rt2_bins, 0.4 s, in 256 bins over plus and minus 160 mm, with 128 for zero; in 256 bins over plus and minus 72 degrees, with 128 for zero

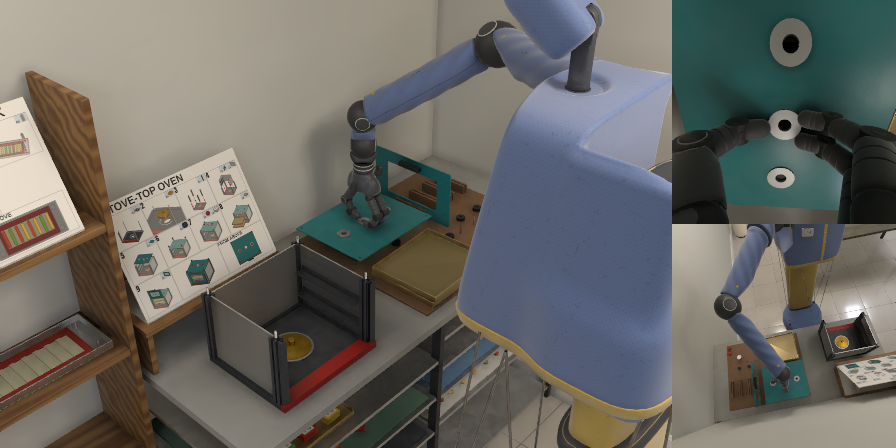R 879 -363 63, 0 -1 -100, -100 0 0, 30, tips 0 -28 159, 15 25 160, -15 24 160. Base. Camera -582 1253 1440, 59 -60 -54, -72 -69 -2

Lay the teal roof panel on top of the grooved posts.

0 128 128 198 128 128 128 230 128 128 128 128 128 128 128 128 128 128 128 128
